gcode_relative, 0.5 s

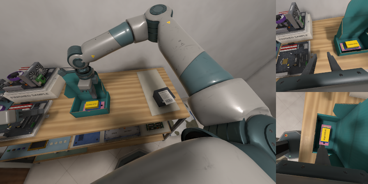R 542 78 156, 6 10 -99, 96 -27 3, 0. L 546 369 171, 58 -16 -80, -26 -97 0, 45. Base. Head -24 50. Camera 125 -27 607, 58 -26 -77, -40 -92 0

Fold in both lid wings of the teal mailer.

T1 G91 G1 X-1.2 Y-75.4 Z19.6 A6.0 B-2.5 C0.0 S0.0
T2 G91 G1 X29.2 Y-91.9 Z4.3 A-3.2 B-12.2 C-1.5 S44.9
